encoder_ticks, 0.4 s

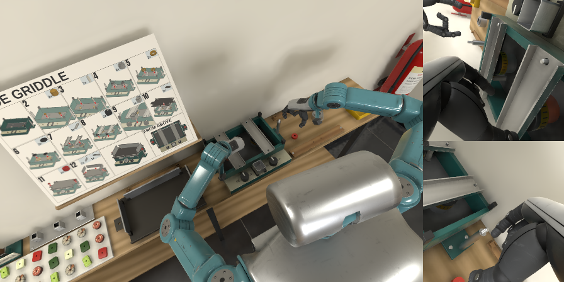R joints 100 74 -80 123 76 -65 33, 493 -281 126, 0 1 -100, 94 34 0, 38, tips 15 10 124, 15 83 125, 6 43 74. L joints 64 19 -49 111 48 -76 -35, 536 -4 95, 58 0 -82, 0 100 0, 43, tips 15 -7 124, 15 -86 125, 6 -44 74. Torso joints 241. Base. Camera 71 209 912, 54 -16 -83, -45 -88 -12
3180,2886,1136,3444,2907,1306,2418,38,15,10,124,15,83,125,6,43,74,2772,2259,1495,3307,2592,1179,1655,43,15,-7,124,15,-86,125,6,-44,74,241,0,0,2048

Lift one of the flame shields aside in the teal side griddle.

3180,2886,1136,3444,2907,1306,2418,38,15,9,124,15,83,125,7,43,74,2740,2268,1482,3288,2573,1222,1633,43,15,-8,124,15,-86,126,6,-44,74,241,0,0,2048
